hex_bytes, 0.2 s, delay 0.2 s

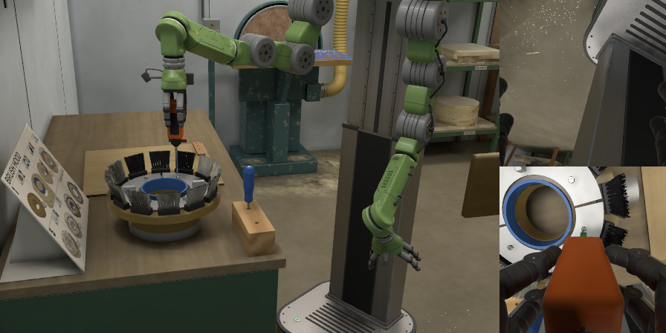R -203 448 1464, 0 100 -2, -1 2 100, 35, tips 19 -24 146, 18 27 146, -18 25 145, -18 -25 146. L 487 934 1510, 38 85 37, -89 23 38, 126, tips 18 74 147, 18 -74 147, -18 -74 147, -18 74 147. Base. Camera 1577, 1 37 93, 100 -2 0

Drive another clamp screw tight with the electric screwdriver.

94C7AB79E814807855D77800800800800800800800800800800800800800800800800800800000800800800800800800800800800800800800800800800
